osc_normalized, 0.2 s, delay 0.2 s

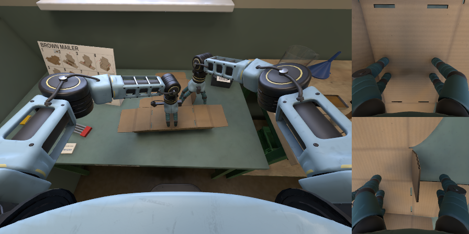R 580 -95 41, -7 8 -99, 6 -99 -9, 112, tips 19 -66 131, 19 66 131, -19 66 131, -19 -66 131. L 487 22 16, 0 0 -100, 100 6 0, 84, tips 18 50 131, 19 -50 131, -19 -50 131, -19 50 131. Base. Head 0 57. Camera 120 0 579, 54 0 -84, 0 -100 0

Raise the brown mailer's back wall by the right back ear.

[0.000, -0.005, 0.023, 0.000, 0.000, 0.000, -0.75, 0.000, 0.023, 0.001, 0.000, -0.019, 0.003, 0.000, -0.019, 0.001, 0.000, 0.022, 0.002, 0.000, 0.000, 0.000, 0.000, 0.000, 0.000, -0.45, 0.000, 0.000, 0.000, 0.000, 0.009, 0.000, 0.000, 0.007, 0.009, 0.000, 0.000, 0.000, 0.000, 0.000, 0.000, 0.000, 0.000]
